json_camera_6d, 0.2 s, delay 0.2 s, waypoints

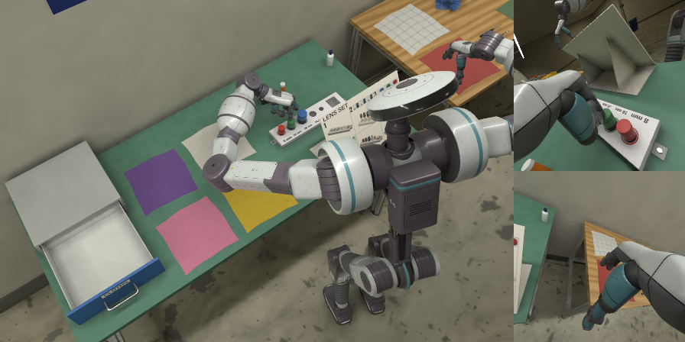R 811 -427 1953, 5 53 84, -14 -83 54, 119, tips 21 -14 152, 30 130 154, 6 130 155. L 145 -241 2103, 33 58 75, -94 17 29, 0, tips 29 -54 100, 26 -60 154, 8 -55 93. Base. Camera 1742, -5 -53 -85
{"right": {"position": [0.811, -0.427, 1.953], "rotation": [-0.989, 0.142, -0.033, -0.138, -0.833, 0.536], "gripper": 0.119, "thumb": [0.021, -0.014, 0.152], "index": [0.030, 0.130, 0.154], "middle": [0.006, 0.130, 0.155]}, "left": {"position": [0.145, -0.241, 2.103], "rotation": [-0.041, 0.798, -0.601, -0.942, 0.170, 0.289], "gripper": 0.000, "thumb": [0.029, -0.054, 0.100], "index": [0.026, -0.060, 0.154], "middle": [0.008, -0.055, 0.093]}, "base": [0.000, 0.000, 0.000]}

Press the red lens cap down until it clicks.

{"right": {"position": [0.811, -0.427, 1.954], "rotation": [-0.989, 0.143, -0.037, -0.141, -0.830, 0.539], "gripper": 0.119, "thumb": [0.021, -0.014, 0.152], "index": [0.030, 0.130, 0.154], "middle": [0.006, 0.130, 0.155]}, "left": {"position": [0.139, -0.240, 2.093], "rotation": [-0.036, 0.803, -0.595, -0.946, 0.165, 0.281], "gripper": 0.000, "thumb": [0.030, -0.055, 0.100], "index": [0.026, -0.059, 0.154], "middle": [0.008, -0.054, 0.093]}, "base": [-0.001, 0.000, 0.000]}
